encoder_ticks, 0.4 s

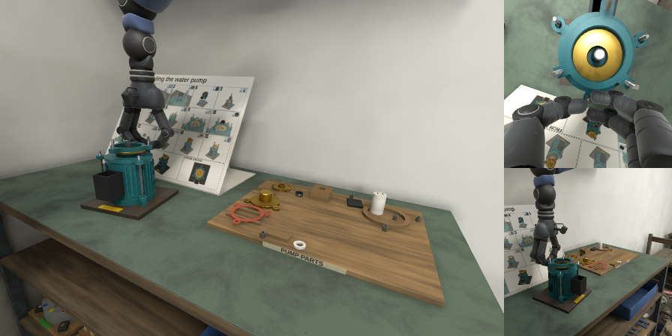R joints 89 24 -112 96 -68 -3 69, 750 -67 127, 0 0 -100, -4 100 0, 1, tips 0 -13 158, 15 13 160, -15 9 159. Torso joints 885. Base. Camera 142 -498 303, 93 20 -30, 22 -97 4
3062,2322,778,3141,1273,2011,2834,1,0,-13,158,15,13,160,-15,9,159,885,0,0,2048

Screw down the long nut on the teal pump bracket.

3025,2337,833,3138,1228,1979,3240,0,0,-10,157,15,10,159,-15,7,157,886,0,0,2048
